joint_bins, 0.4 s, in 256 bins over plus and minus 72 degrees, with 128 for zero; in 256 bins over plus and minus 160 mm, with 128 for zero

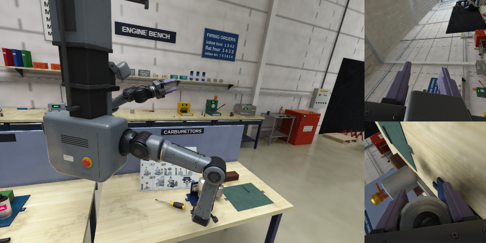R joints 13 85 -98 98 64 -22 14, 324 -599 56, 87 -27 -41, -28 41 -87, 57. L joints 101 -10 -60 106 -21 -71 -16, 343 -285 775, 66 -68 31, 44 2 -90, 46. Torso joints 521. Base. Camera -621 -563 841, 94 20 -27, 23 -97 9

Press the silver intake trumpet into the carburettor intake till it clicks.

126 129 126 127 131 130 130 127 128 127 128 128 128 127 128 124 128 128 128 128
